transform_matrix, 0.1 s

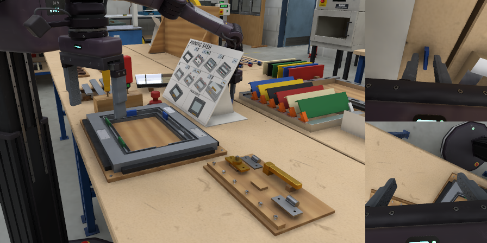R 376 -243 268, 0 0 -100, -96 26 0, 110. L 452 637 26, 0 0 -100, 52 85 0, 26. Base. Camera 706 -700 452, -31 87 -37, 94 33 0
right matrix: -0.263 -0.965 0.001 0.376 -0.965 0.263 -0.001 -0.243 0.000 -0.001 -1.000 0.268; gripper: 0.110
left matrix: -0.852 0.523 -0.002 0.452 0.523 0.852 0.003 0.637 0.003 0.001 -1.000 0.026; gripper: 0.026
base: 0.000 0.000 0.000

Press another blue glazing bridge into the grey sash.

right matrix: -0.263 -0.965 0.001 0.377 -0.965 0.263 -0.001 -0.243 0.000 -0.001 -1.000 0.268
left matrix: -0.852 0.524 -0.001 0.452 0.523 0.852 0.003 0.637 0.003 0.002 -1.000 0.027; gripper: 0.000
